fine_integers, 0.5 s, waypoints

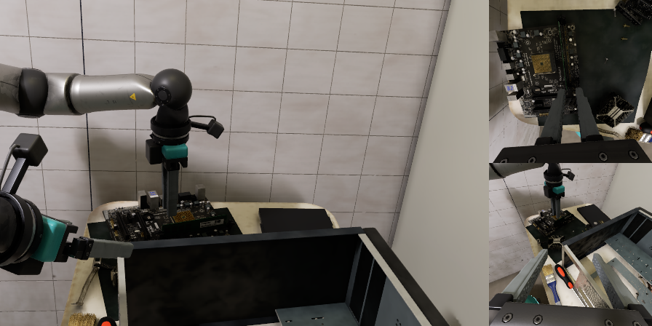R 346 -22 234, 41 72 -57, 87 -50 -1, 80. L 439 296 85, 0 0 -100, 29 -96 0, 18. Camera 437 -597 636, 13 88 -45, 99 -11 8
34568,-2216,23388,-21069,-12060,-10981,8000,43873,29583,8528,-31052,-4588,-54,1781

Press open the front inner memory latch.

34577,-2215,23383,-21068,-12061,-10975,8000,43803,29580,7815,-31079,-4562,-6,1781
